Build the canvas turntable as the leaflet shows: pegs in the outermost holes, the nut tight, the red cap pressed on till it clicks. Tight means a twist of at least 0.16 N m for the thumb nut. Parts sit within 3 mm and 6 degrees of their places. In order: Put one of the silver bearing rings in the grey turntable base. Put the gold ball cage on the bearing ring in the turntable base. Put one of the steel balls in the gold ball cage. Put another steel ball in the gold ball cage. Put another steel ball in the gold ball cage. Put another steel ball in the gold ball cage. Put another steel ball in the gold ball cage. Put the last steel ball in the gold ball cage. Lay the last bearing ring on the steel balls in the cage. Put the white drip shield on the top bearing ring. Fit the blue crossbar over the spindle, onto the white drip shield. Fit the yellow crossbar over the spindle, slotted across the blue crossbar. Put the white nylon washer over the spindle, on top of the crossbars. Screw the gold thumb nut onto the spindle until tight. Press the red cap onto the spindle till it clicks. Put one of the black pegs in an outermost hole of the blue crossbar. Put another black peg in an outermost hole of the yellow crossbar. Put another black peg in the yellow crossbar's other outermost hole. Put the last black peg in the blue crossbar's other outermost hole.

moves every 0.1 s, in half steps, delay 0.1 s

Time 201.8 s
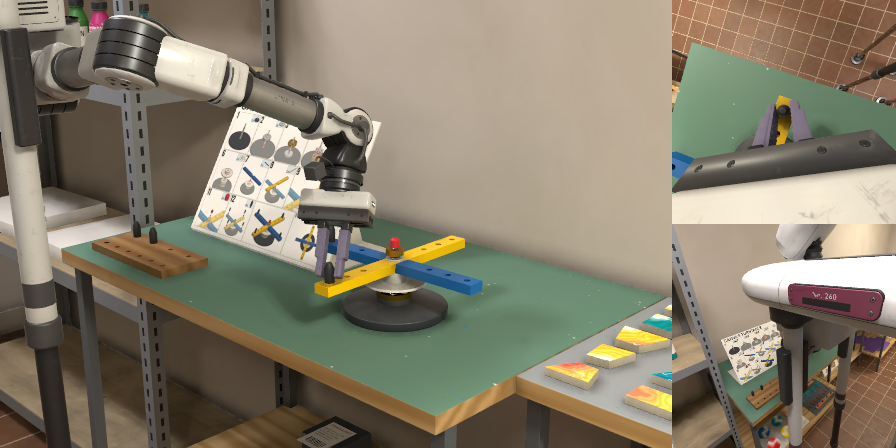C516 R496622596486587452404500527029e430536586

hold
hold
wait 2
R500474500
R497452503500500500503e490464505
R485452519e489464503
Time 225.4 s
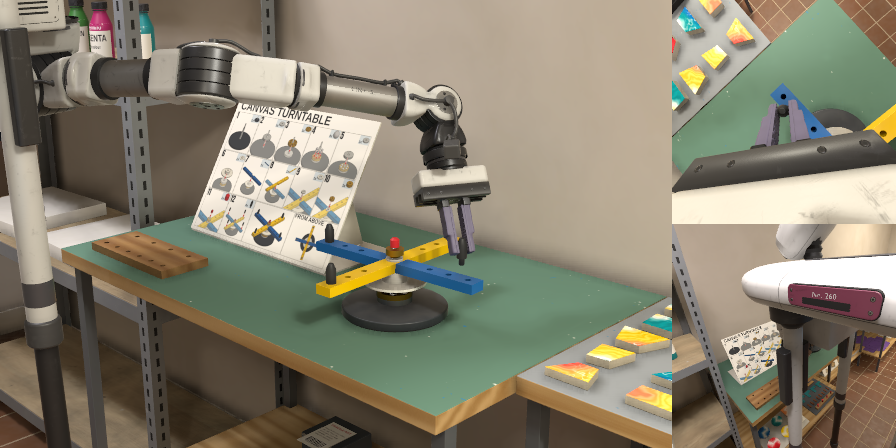C516 R547616600513587452403500475014e454547610

R509510475
R505512486
R503520494
R500524500
R500522500
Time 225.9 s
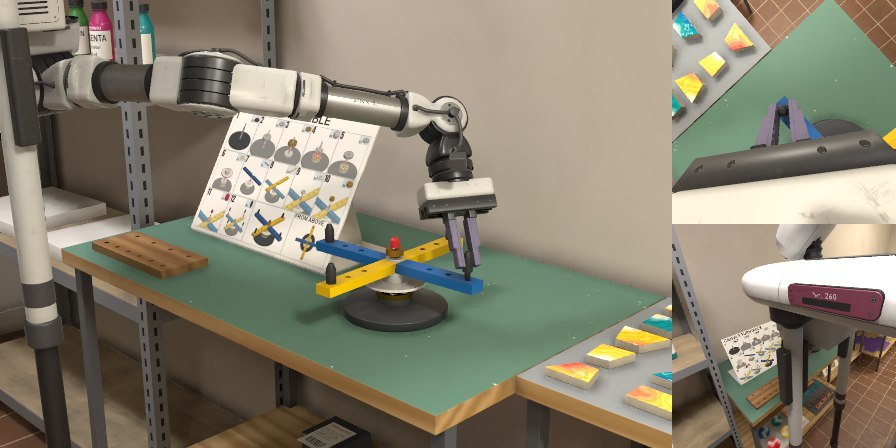C516 R549621596513587452403500475014e454551610

R500512500
hold
hold
hold
R499486501
R499474504e503478503
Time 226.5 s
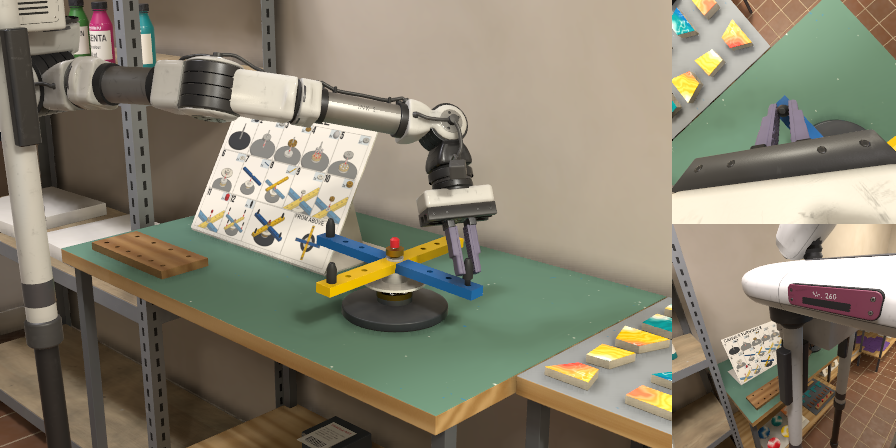C516 R549622596513587452403500475014e454552610

R495468514
R493474526
R492482530
R494490527
R495496517
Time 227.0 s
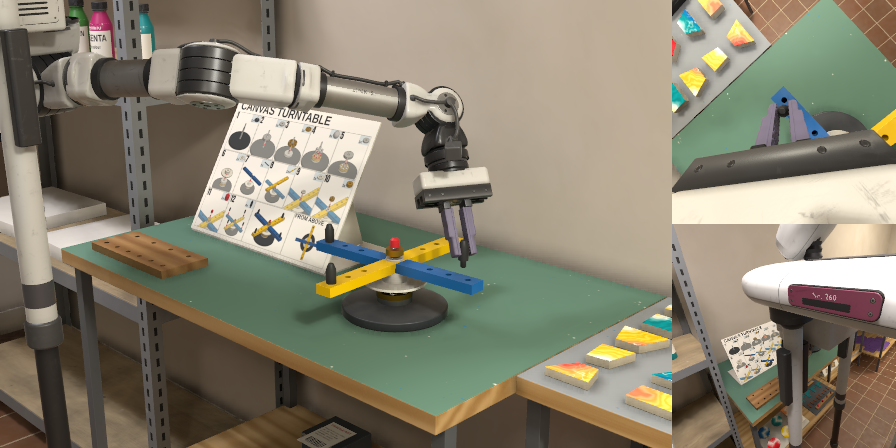C516 R547616601513587452403500475014e454547610

hold
hold
hold
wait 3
R505504486
R510508471499502501500
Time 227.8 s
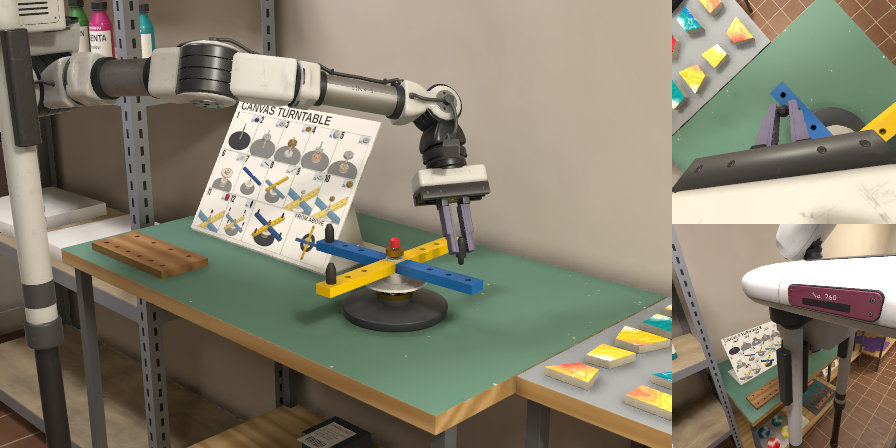C516 R547616602513587452403500475014e454547610

R510510466
R508512473
R505514483
R503520494
R500524500
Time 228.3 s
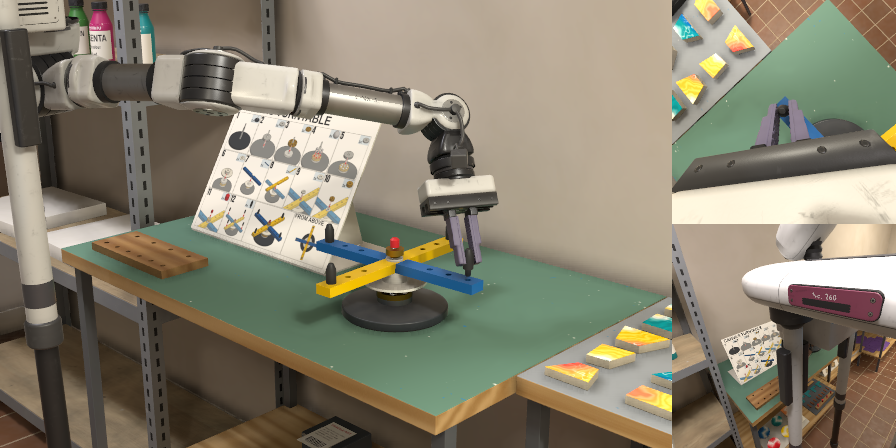C516 R549619596512587451403499476014e455550611

R499522501
R500512500
R500504500
hold
hold
R500500500500500500515
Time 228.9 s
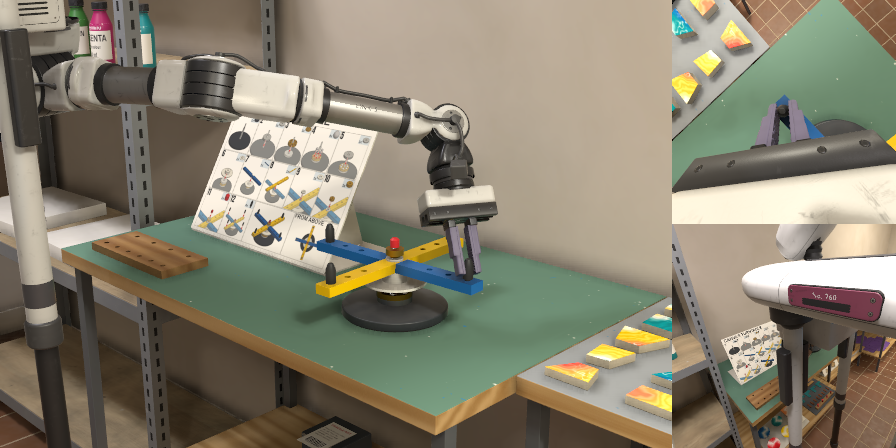C516 R549622596512587451403499476014e455552611

R500500500500500500514
hold
hold
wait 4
R500478500
R497454500500500500540
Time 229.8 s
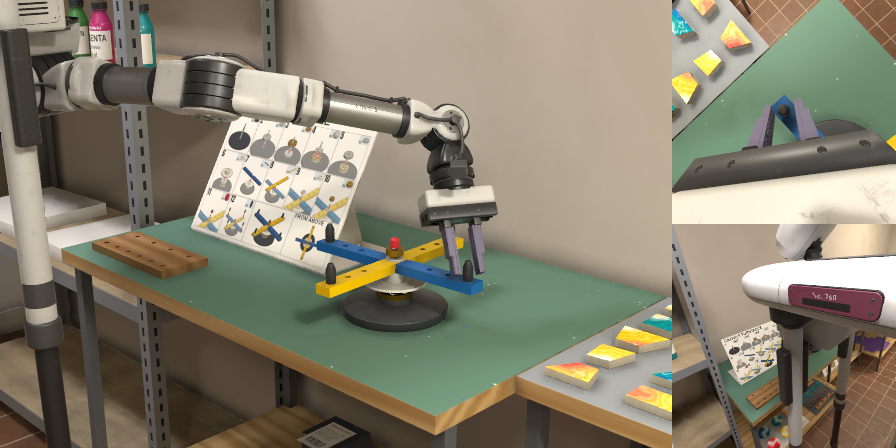C516 R549622596512586451403499476028e455552611

R483436507500500500540e482452481
R465434512500500500540e468442466
R444428520500500500540e459434455
R432426525500500500527e449432452
R433432526e453440460
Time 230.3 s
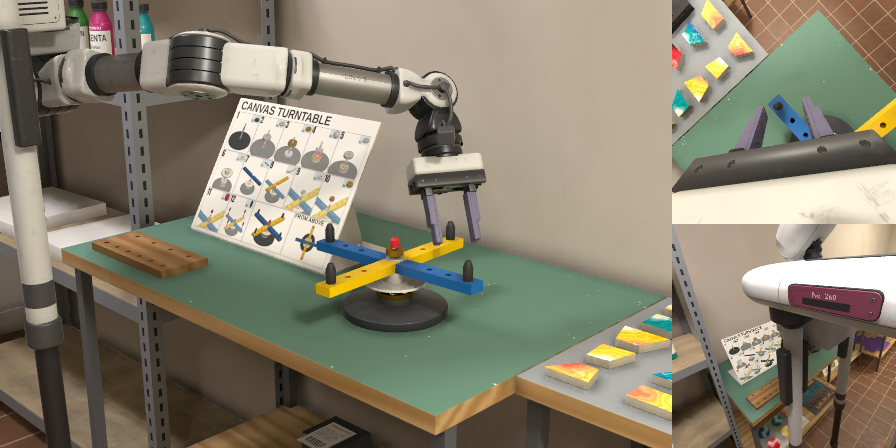C516 R541606599512586451403500475064e447537603

R444444520e460450472
R461462513
R475476507
R488490505
hold
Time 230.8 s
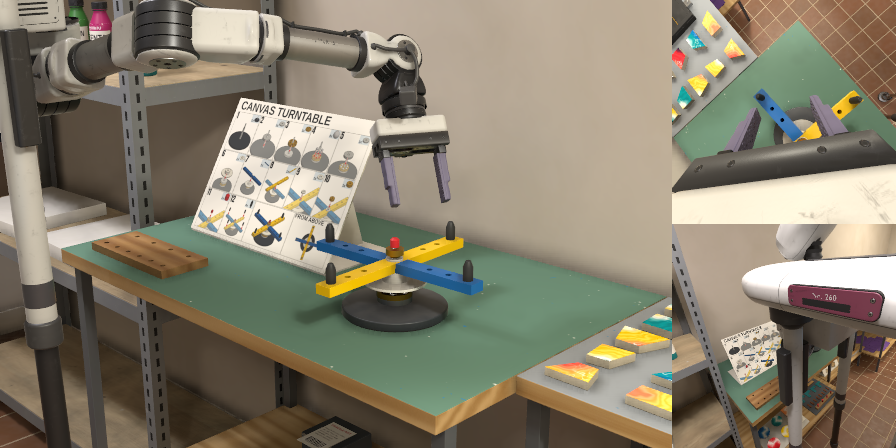C516 R530595602513586451403500475070e440529598

hold
hold
R500500500
hold
hold
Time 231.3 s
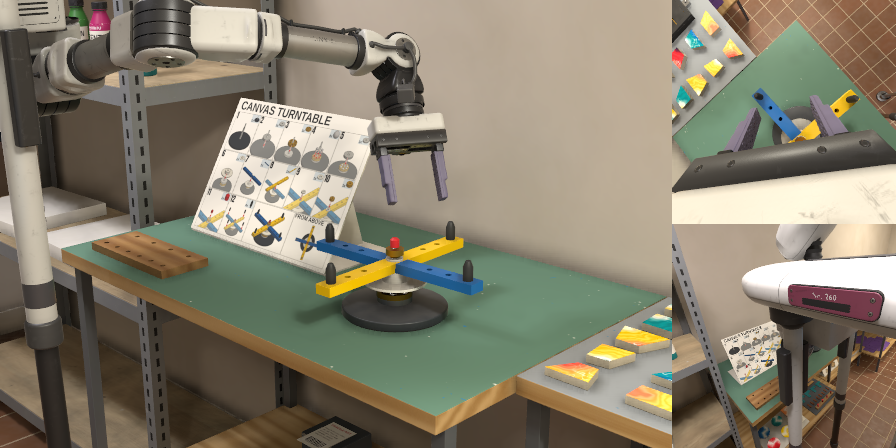C516 R530595603512586451403500475070e440529598

hold
hold
hold
hold
hold
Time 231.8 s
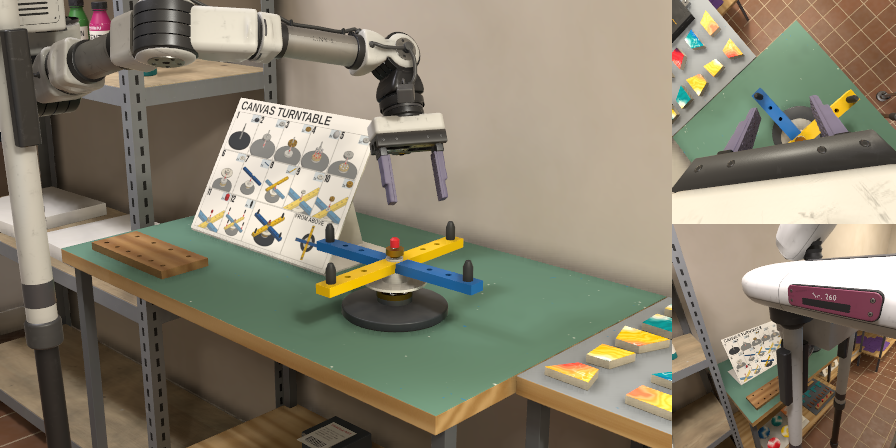C516 R530595603512586451403500475070e440529598

done
